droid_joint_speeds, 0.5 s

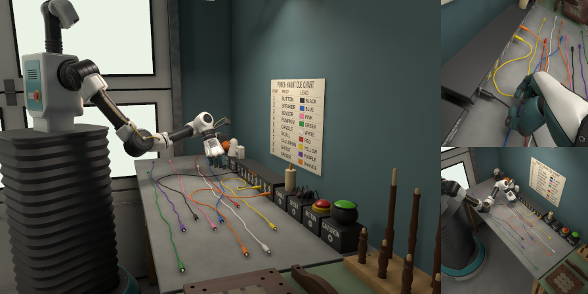R joints 21 28 81 -5 -103 120, 446 -521 47, 29 -2 -96, -57 -81 -16, 9, tips 18 30 106, 18 64 108, 6 43 74, -10 40 66, -22 39 59. Torso joints 327. Base. Camera -666 -1417 419, 76 62 -19, 63 -78 -2

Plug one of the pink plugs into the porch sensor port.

[-0.10, -0.04, 0.18, 0.00, 0.05, -0.22, 0.91, 0.000, 0.000, 0.000, 0.000, 0.000, 0.000, 0.000, 0.000, 0.000, 0.000, 0.000, 0.000, 0.000, 0.000, 0.000, 0.000, 0.000, 0.000, 0.000]
